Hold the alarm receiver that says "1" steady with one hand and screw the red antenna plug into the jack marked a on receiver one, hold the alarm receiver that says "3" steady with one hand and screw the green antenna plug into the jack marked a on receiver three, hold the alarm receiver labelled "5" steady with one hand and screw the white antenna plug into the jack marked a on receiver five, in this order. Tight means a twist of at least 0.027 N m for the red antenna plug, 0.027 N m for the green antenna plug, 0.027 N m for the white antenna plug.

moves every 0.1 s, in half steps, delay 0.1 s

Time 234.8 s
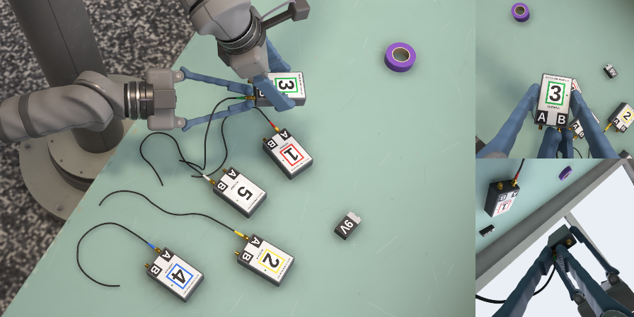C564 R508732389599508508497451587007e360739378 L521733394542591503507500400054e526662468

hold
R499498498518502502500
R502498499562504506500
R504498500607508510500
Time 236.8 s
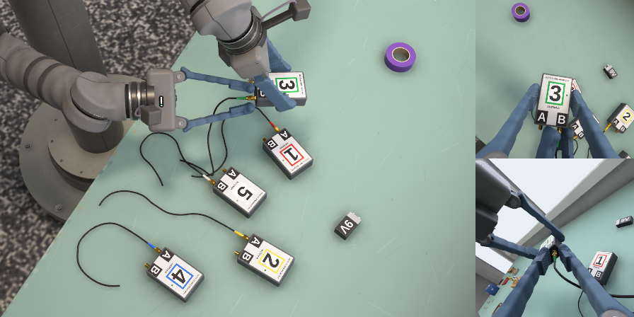C564 R508732389599508508501567426016e381754433 L521733394542591503508500400054e526662468

R500500500642510512500e499500498
R500500500644510511500e503500501
R500500500644510511500e500500500
R500500500642512512500e497500497
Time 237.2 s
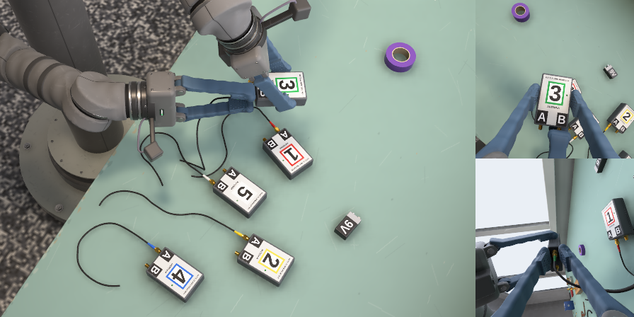C564 R508732389599507508492599514016e381755433 L521733394542591503508500400054e526662468

R500500500642512512500e497500497
R500500500625510512500e503500503
R500500500582506507500e504498505
R500500500e503500503
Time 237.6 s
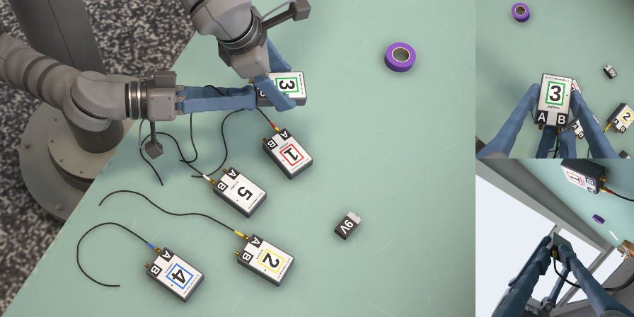C564 R508732389599508507489557581016e381754433 L521733394542591503508500400054e526662468

hold
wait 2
R500500500500500500484
hold
hold
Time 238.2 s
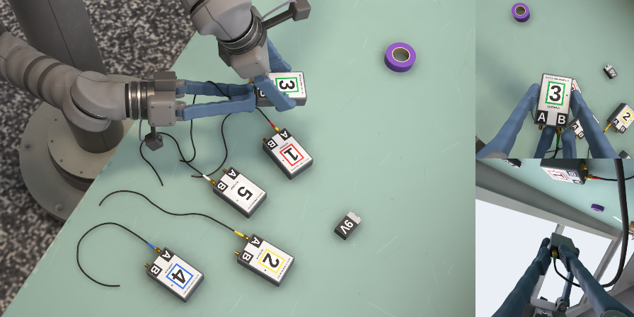C564 R508732389599508507490549586016e381754433 L521733394542591503508500400054e526662468

hold
hold
hold
R500500500480498499500
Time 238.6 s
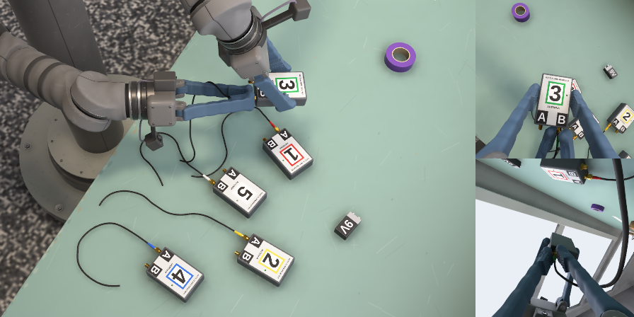C564 R508732389599508507490549586007e381754433 L521733394542591503508500400054e526662468

R500500500436494495500
R500500500394492492500
R498500501369490488500
R498500501361488489500
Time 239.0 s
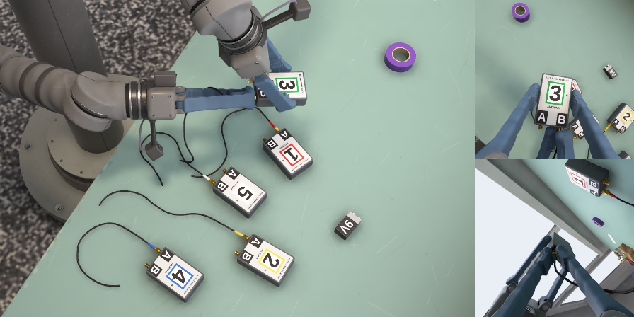C564 R508732389599508507489580559007e377755427 L521733394542591503507500400054e526662468

R498500501358488488500
R500500500358488488500
R498500501358488488500
R497500499358490488500e463462388
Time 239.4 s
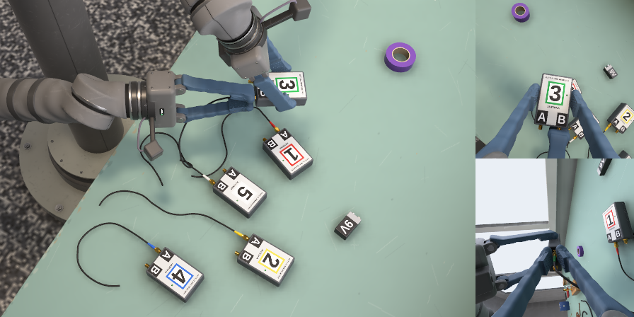C564 R508732389599508508494597476007e368753408 L521733394542591503507500400054e526662468

R497500499358490488500e468456390
R497500499359488490500
R498500501359488490500e485458422
R498500501359488490500e492474456
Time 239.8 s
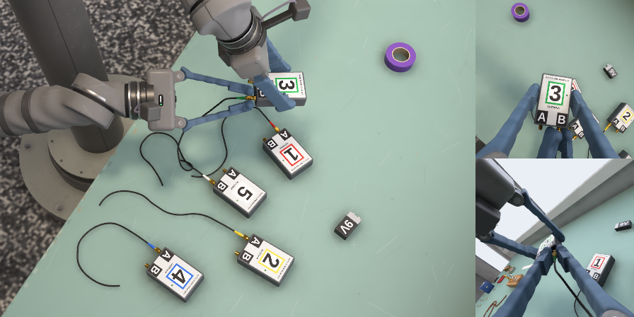C564 R508732389599508507503544410007e362746390 L521733394542591503507500400054e526662468

R498500501358488488500e496488478
R497500499358490488500e497496493
R499500498358490488500e497500499
R500500500358490488500e499502503
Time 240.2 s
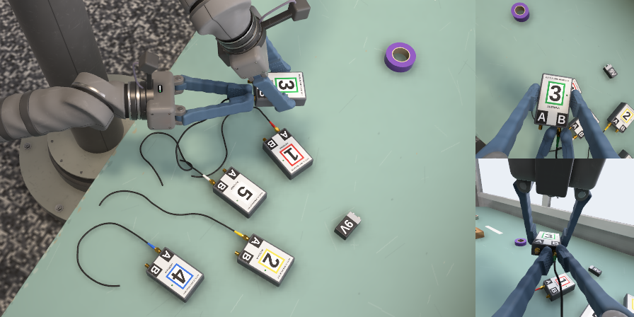C564 R508732389599508508510460409007e361743383 L521733394542591503507500400054e526662468

R500500500358488488500e499502503
R497500499358488488500e497500499
R497500499358488488500e498500501
R497500499358490488500e498500501
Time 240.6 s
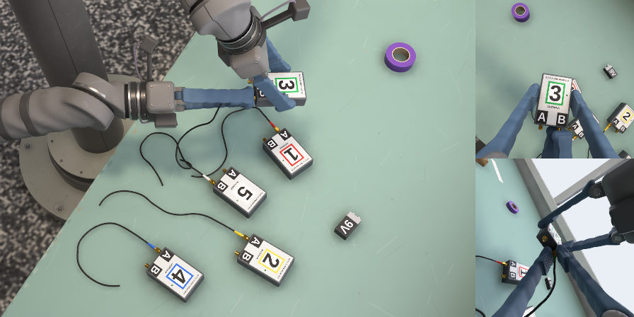C564 R508732389599508508510405472007e361743383 L521733394542591503507500400054e526662468

R498500501358490488500e499502503
R498500501358490488500e497496493
R498500501358488488500e496486478
R497500499376490490500
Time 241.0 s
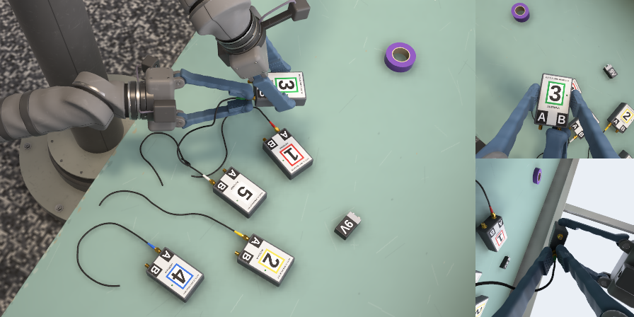C564 R508732389599508507503416555007e361742383 L521733394542591503507500400054e526662468

R497500499420494492500
R497500499463498497500
hold
hold
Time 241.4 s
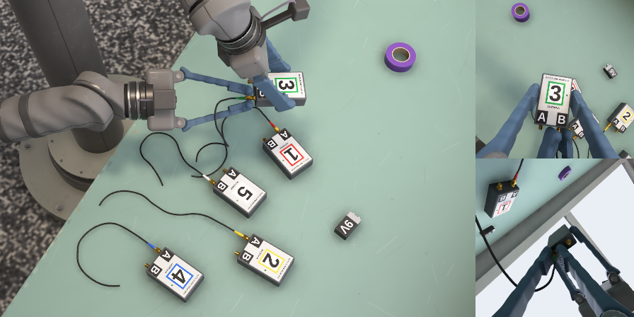C564 R508732389599508507497450587007e360739379 L521733394542591503507500400054e526662468

hold
R498500501502500499510
R498500501502500499509
hold
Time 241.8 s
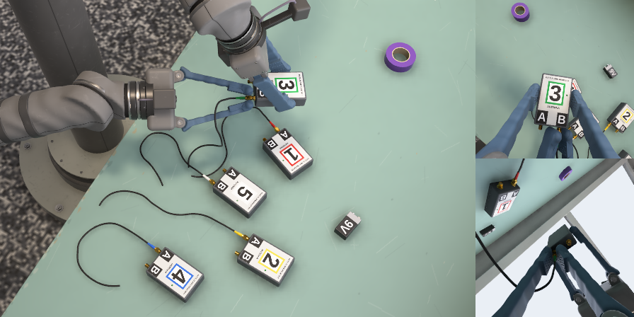C564 R508732389599508508497450587007e360739379 L521733394542591503507500400054e526662468

hold
hold
hold
R500500500504500500500
R502500499540504504500
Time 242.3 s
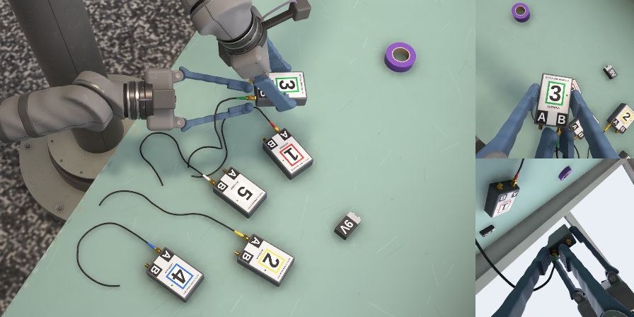C564 R507732389599508508497450587016e360739379 L521733394542591503508500400054e526662468

R504500499586506507500
R503500501621510509500
R503500501637510511500
R501500502642512512500
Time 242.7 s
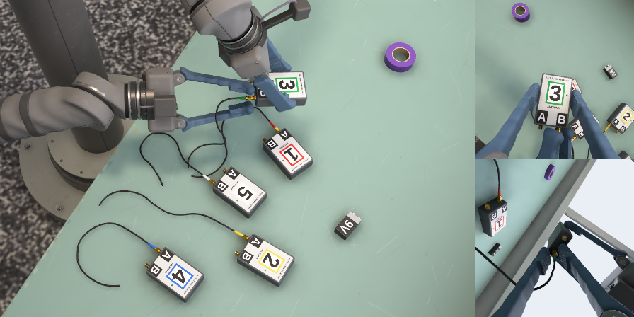C564 R508732389599508508502420559016e361743384 L521733394542591503508500400054e526662468

R500500500642512512500
R500500500641512510500
R500500500641512510500e539536618
R500502500642512512500e547530621
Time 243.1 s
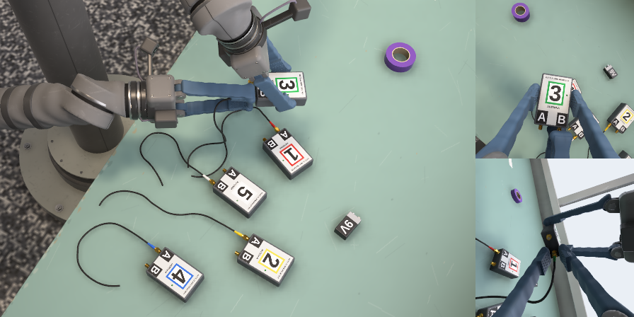C564 R508732389599508508510403477016e365751401 L521733394542591503508500400054e526662468

R500502500642512512500e554520618
R500502500640512513500e556510613
R500500500640512513500e561502607
R500500500642512512500e553496589
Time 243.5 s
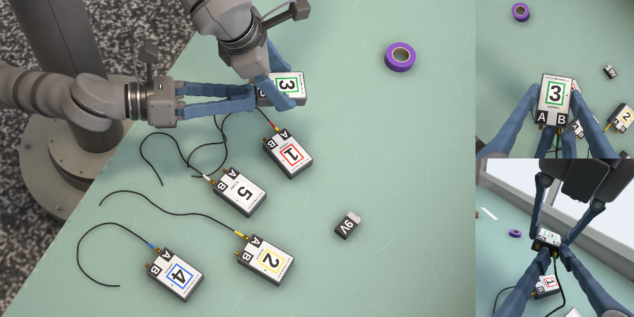C564 R508732389599508508511456411016e373755421 L521733394542591503508500400054e526662468

R500500500642512512500e537494557
R500500500642512512500e515498522
R500500500642512512500e501500502
R499500498642512512500e499500496
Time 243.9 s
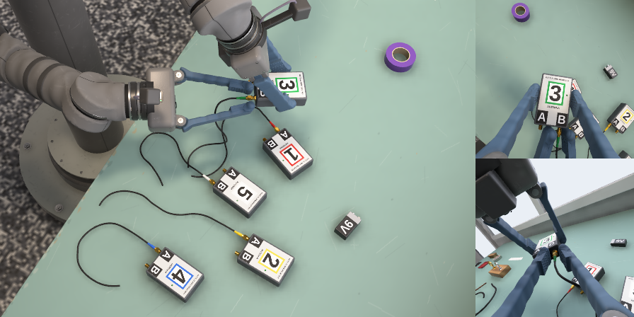C564 R508732389599507508503550413016e380755432 L521733394542591503508500400054e526662468

R500500500642512512500e502500499
R500500500642510512500e504500505
R500500500642510512500e499500498
R500500500642512512500e498500494
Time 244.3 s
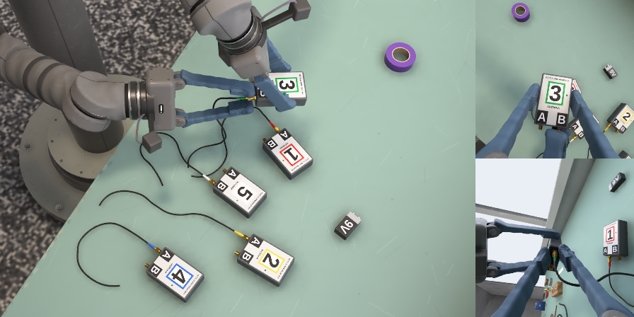C564 R508732389599508508495596471016e381755433 L521733394542591503508500400054e526662468

R500500500642512512500e499500496
R500500500642512512500e501500502
R500500500639510511500e504498505
R500500500604508509500e507498506
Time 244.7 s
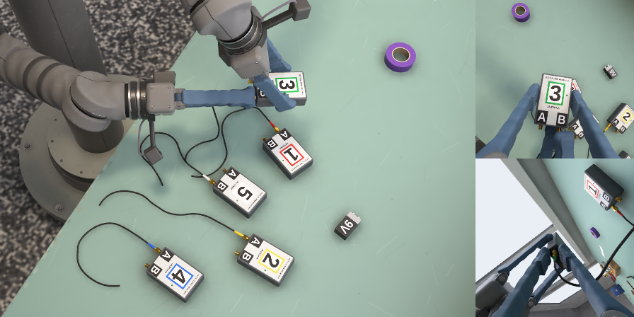C564 R508732389599508507489577563016e381755433 L521733394542591503508500400054e526662468

R500500500558504506500
hold
hold
hold
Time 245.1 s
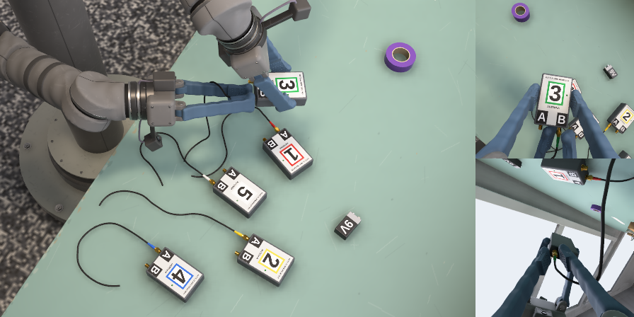C564 R508732389599508508489550586016e381754433 L521733394542591503508500400054e526662468

R500500500500500500484
hold
hold
hold
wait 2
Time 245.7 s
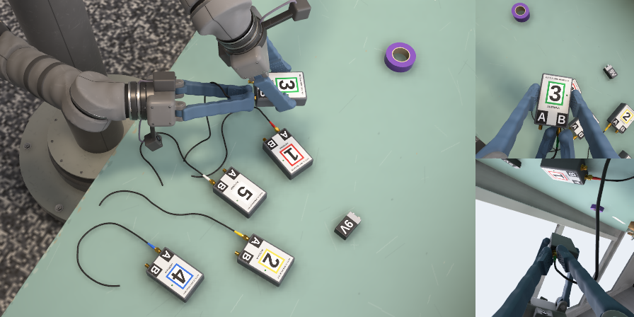C564 R508732389599508508489549586007e381754433 L521733394542591503508500400054e526662468

R500500500497500499500
R500500500460496496500
R500500500414494493500
R500500500376490490500
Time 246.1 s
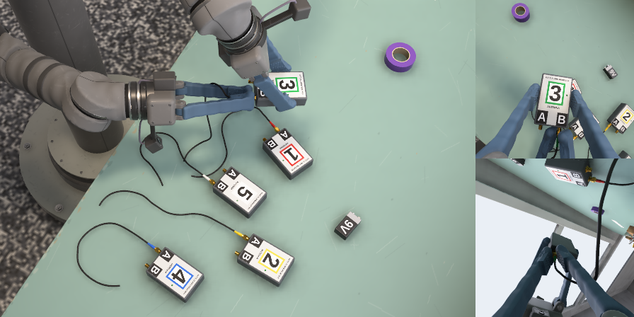C564 R508732389599508507489567574007e379755429 L521733394542591503508500400054e526662468

R500500500363490489500
R500498500358488488500
R498500501358488488500
R498500501358488488500e451474384
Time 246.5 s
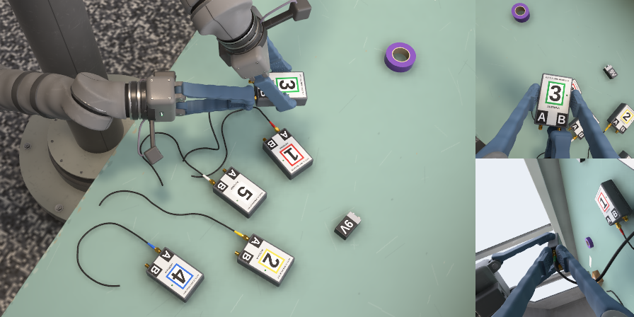C564 R508732389599508507492599508007e371755417 L521733394542591503507500400054e526662468

R498500501359488490500e457466384
R498500501359488490500e465458387
R498500501359488490500e472454395
R500500500360488487500e479454407
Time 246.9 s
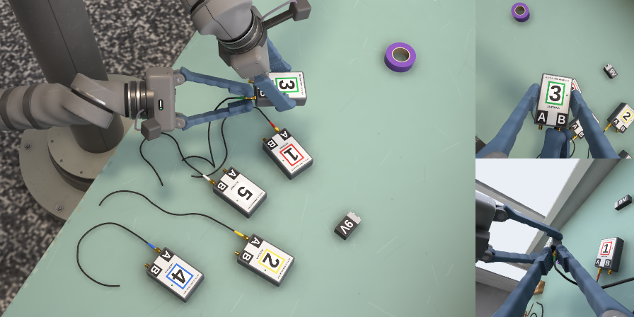C564 R508732389599508507501563422007e362748392 L521733394542591503507500400054e526662468

R500500500360488487500e487462432
R497500499358488488500e494478462
R498500501358490488500e497492486
R498500501358490488500e499500498
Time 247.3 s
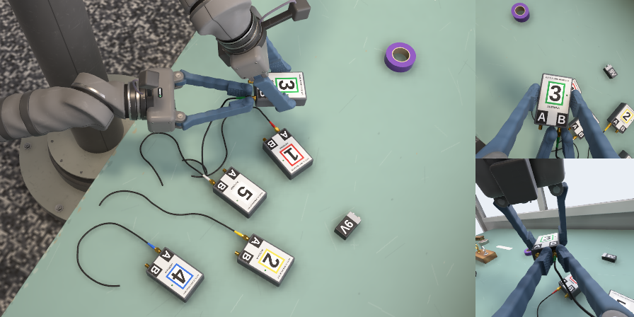C564 R507732389599508508508492401007e361743384 L521733394542591503507500400054e526662468

R500500500358490488500e500502504
R500500500358488488500e499500498
R497500499358488488500e499498498
R497500499358488488500e497500499
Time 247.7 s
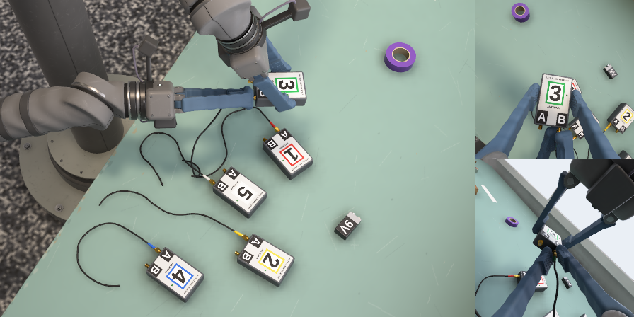C564 R508732389599508508511419443007e361743384 L521733394542591503507500400054e526662468

R497500499358490488500e499502503
R498500501358490488500e499498498
R498500501356490489500e498496494
R497500499356488489500e496490484
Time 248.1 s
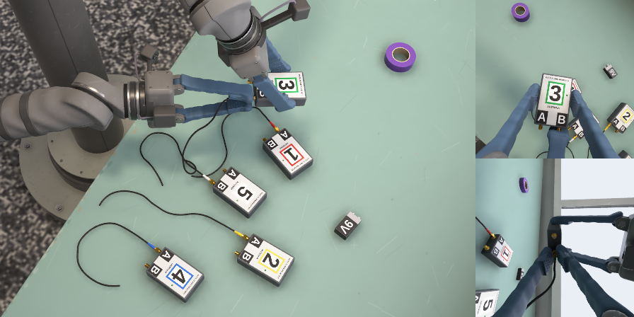C564 R507732389599508508506403525007e360743383 L521733394542591503507500400054e526662468

R497500499361488489500e496482472
R497500499396492491500e496480472
R500500500e499486481
Re502494493
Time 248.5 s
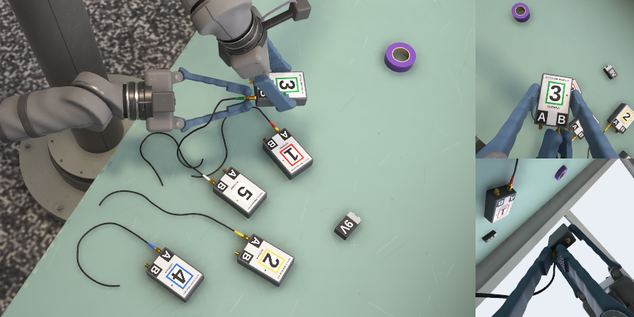C564 R507732389599508508498446584007e360740380 L521733394542591503508500400054e526662468

R500498500496500500500
R500500500
hold
R500500500
R497500499
R494500500
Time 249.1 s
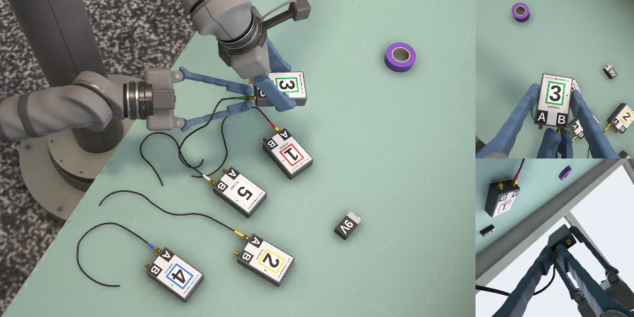C564 R507732389599508507497450587007e360740379 L521733394542591503508500400054e526662468

R491500499
R491500499
R494500502
R496498506
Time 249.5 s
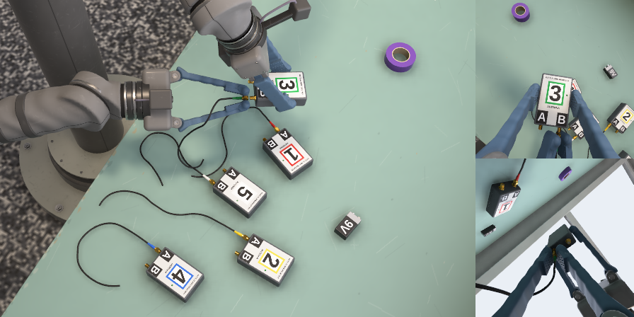C564 R506732389599508507497450587007e358740379 L521733394542591503508500400054e526662468

R496498512
R496498519
R497500525
R497502527
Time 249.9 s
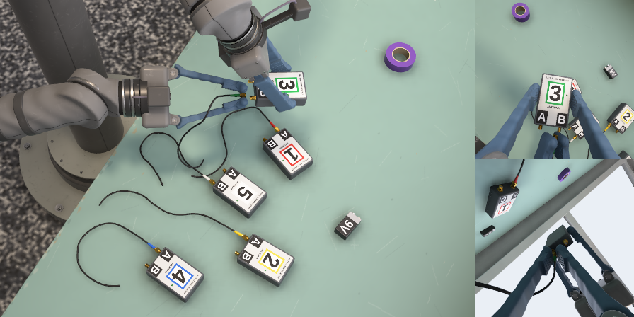C564 R505732390599508507497450587007e358740380 L521733394542591503508500400054e526662468

R497500527
R499500524
R501500519
R502500512
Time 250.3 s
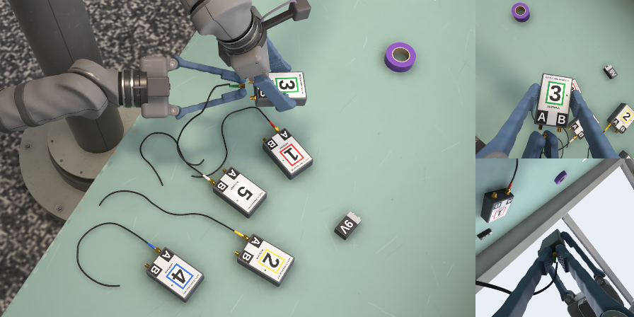C564 R505732396599508507497450587007e358743385 L521733394542591503508500400054e526662468

R505500507
R506500504
R507500502
R506500500
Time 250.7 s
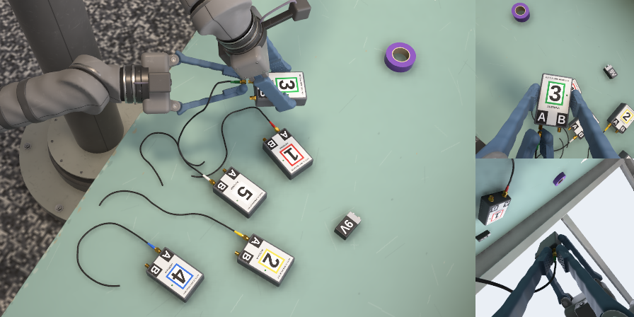C564 R505732397599508507497450587007e359744385 L521733394542591503508500400054e526662468

R506500500
R506502500
R507502502
hold
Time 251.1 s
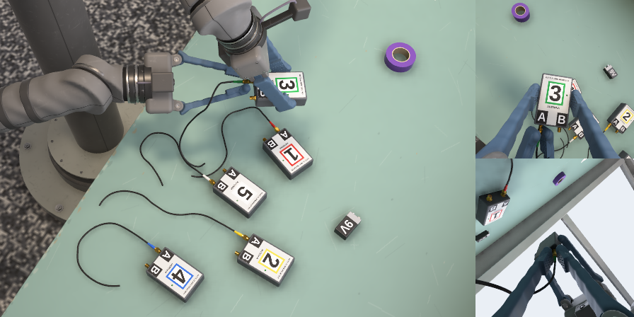C564 R507732397599508507497450587007e360744385 L521733394542591503508500400054e526662468

R504500500
hold
hold
hold
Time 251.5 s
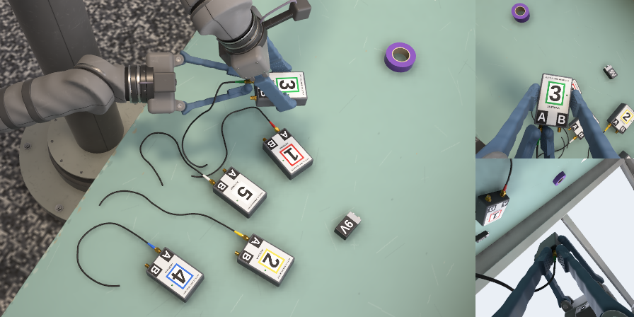C564 R507732397599507507497450587007e361744386 L521733394542591503507500400054e526662468

R500500500549504505500
R502500499597508508500
R502500499633510511500
R502500499642510512500
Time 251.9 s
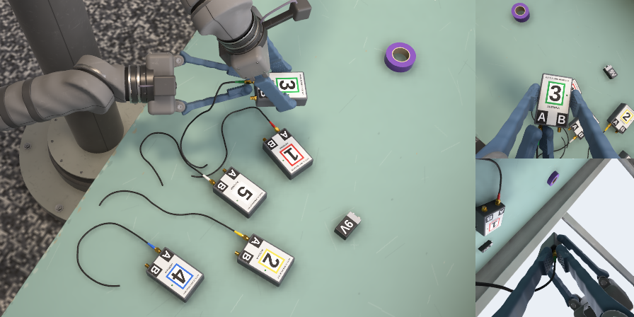C564 R507732397599508508501424565007e361748393 L521733394542591503508500400054e526662468

R502500499644512511500e524542613
R502500499644512511500e533538624
R503500501644512511500e540532632
R502500499644512511500e548522630
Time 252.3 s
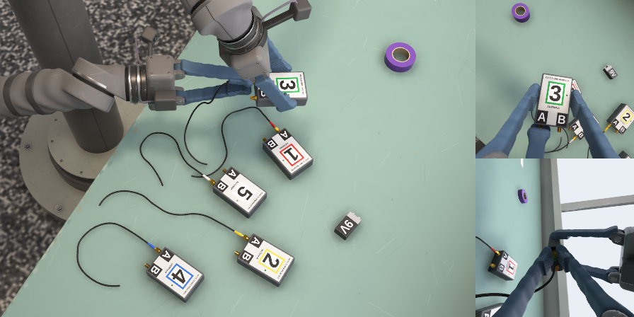C564 R507732397599508508509402484007e366754412 L521733394542591503508500400054e526662468

R502500499644512511500e553512627
R502500499644512511500e558502623
R502502499644512511500e551496600
R502502499644512511500e537494567
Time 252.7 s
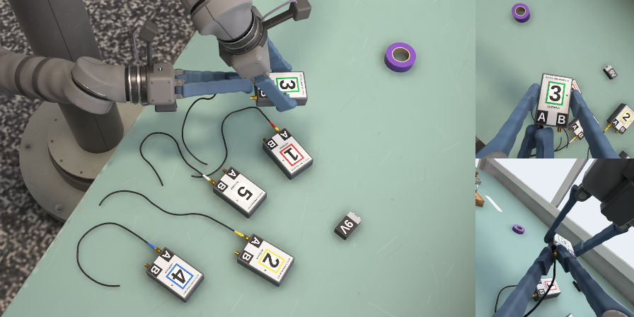C564 R507732397599508508511450414007e375756432 L521733394542591503508500400054e526662468

R500502500644512511500e516496530
R500500500644512513500e505498509
R503500501642512514500e500500500
R503500501642512512500e503500501
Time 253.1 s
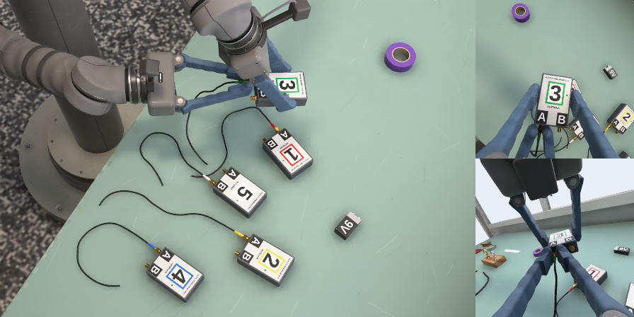C564 R507732397599508508505534406007e377755436 L521733394542591503508500400054e526662468

R503500501642510512500e502500499
R500500500644510511500e499500496
R502500499644510511500e499500496
R503500501642510512500e502500499
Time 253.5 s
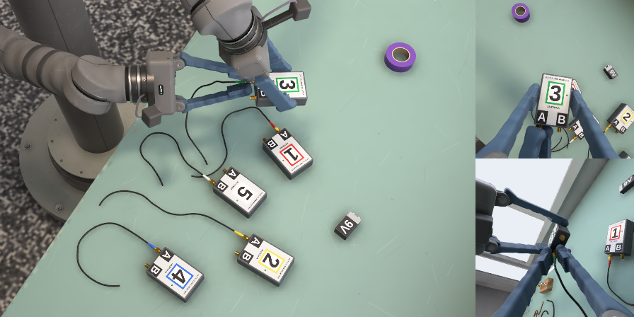C564 R507732397599508508495594465007e377755436 L521733394542591503508500400054e526662468

R501500502642510512500e500500500
R498500501642510512500e501500502
R496500501644510511500e497500499
R496500500635510510500e495500498
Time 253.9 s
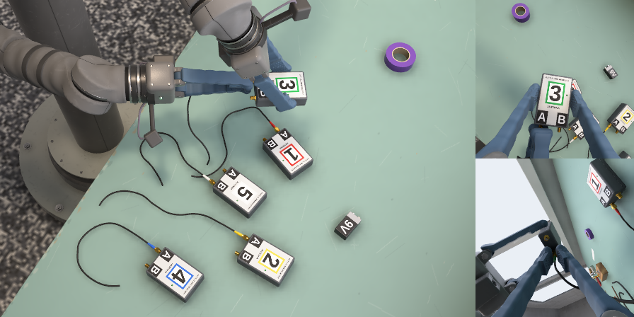C564 R507732397599508507490592539007e377755437 L521733394542591504508500400054e526662468

R498500501595508508500e494502496
R498500501549504505500
hold
hold
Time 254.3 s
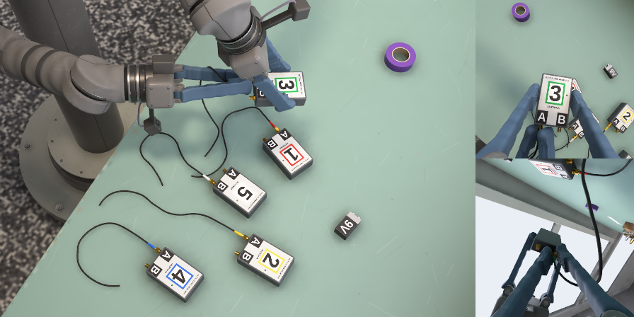C564 R507732397599508507490551586007e377755436 L521733394542591503507500400054e526662468

hold
R498500501500500500510
R498500501500500500509
hold
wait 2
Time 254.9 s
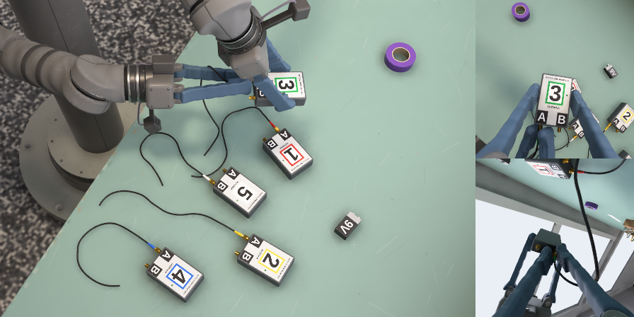C564 R507732397599508507490549587009e377755436 L521733394542591503507500400054e526662468

hold
R500500500493498498500
R502500499455496496500
R504500499409492492500
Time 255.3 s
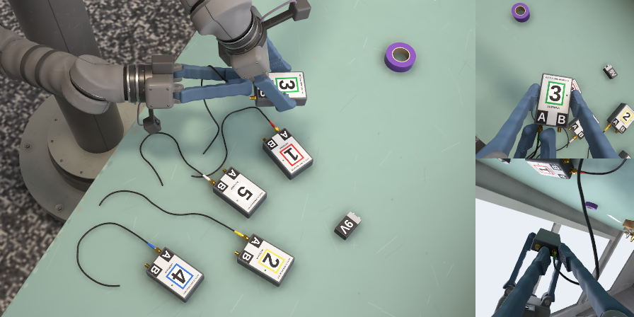C564 R507732397599508508489551585016e377755436 L521733394542591503508500400054e526662468

R504500499374490491500
R502500499361490489500
R500500500358488488500e451486378
R499500503358488488500e454478374
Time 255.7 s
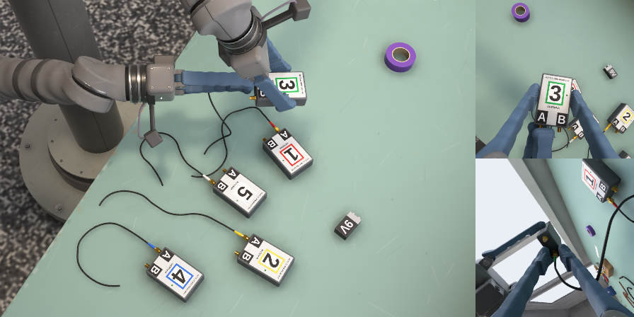C564 R507732397599508507491598517016e368755417 L521733394542591503508500400054e526662468

R500500500358488488500
R498500501360488487500
R498500501360488487500e480468414
R498500501360488487500e490480450
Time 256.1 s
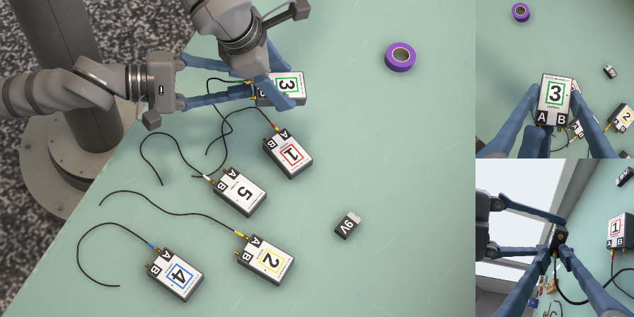C564 R507732397599508507499577436016e362750397 L521733394542591503508500400054e526662468

R500500500359488490500e497492482
R500500500359488490500e499496492
R500500500358488488500e499496492
R500500500358488488500e499498496
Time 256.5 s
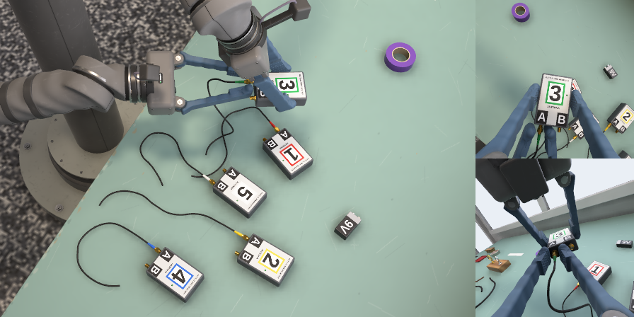C564 R507732397599508507507501400016e362749394 L521733394542591503508500400054e526662468

R500500500358488488500e500500500
R500500500358488488500e501502504
R500500500356488489500e499498498
R500502500356490489500e500498496
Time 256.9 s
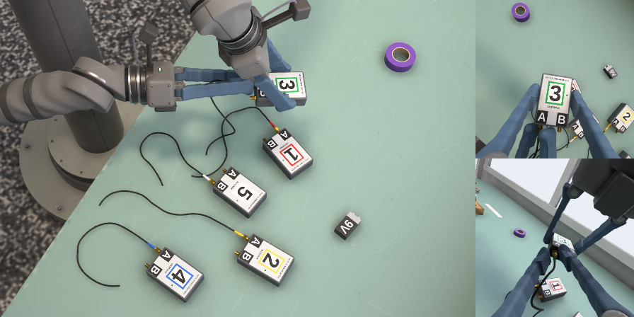C564 R507732397599508508511424435016e362749394 L521733394542591503508500400054e526662468

R500500500356490489500e500498496
R500500500358488488500e500500500
R500498500358488488500e499500498
R500500500358488488500e499494485
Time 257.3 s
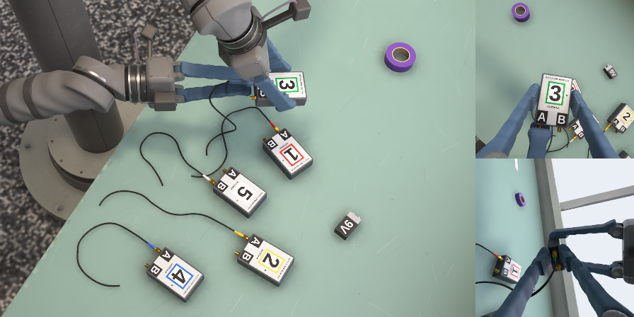C564 R507732397599508508507400506016e361748394 L521733394542591503508500400054e526662468

R500500500356490489500e495480459
R500500500363490489500e496468439
R500500500401492493500e497472448
R500500500449496496500
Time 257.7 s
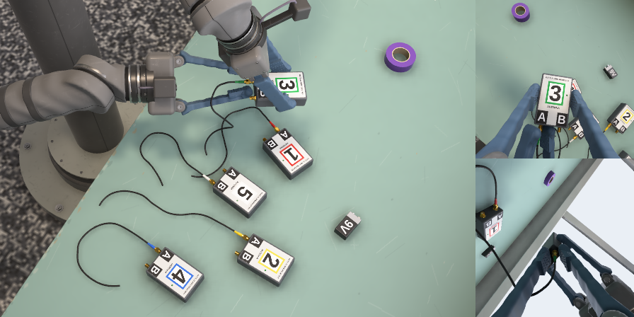C564 R507732397599507507499439579016e361746389 L521733394542591503508500400054e526662468

hold
hold
hold
R500500500500498500484
